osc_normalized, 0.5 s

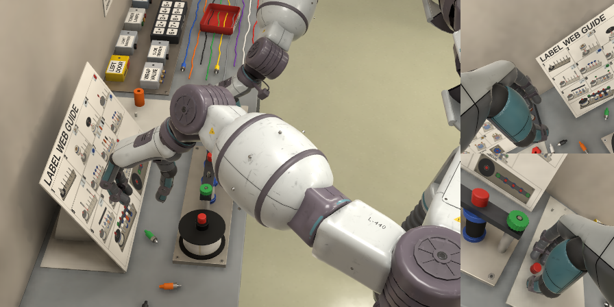R 562 -187 886, -1 1 -100, 100 -1 -1, 32, tips 21 30 154, 34 82 155, 9 82 154. L 656 339 1164, 0 0 -100, -100 0 0, 44, tips 21 -26 153, 30 -90 155, 6 -90 154. Base. Camera 438 1240 2088, 5 -74 -67, -100 -8 2

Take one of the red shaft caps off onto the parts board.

[0.001, 0.003, 0.152, 0.000, 0.000, 0.000, 0.61, -0.001, 0.002, -0.002, 0.002, 0.001, 0.001, -0.001, 0.005, 0.006, 0.000, 0.000, 0.000, 0.000, 0.000, 0.000, 0.27, 0.000, 0.000, 0.000, 0.000, 0.000, 0.000, 0.000, 0.000, 0.000, 0.000, 0.000, 0.000]
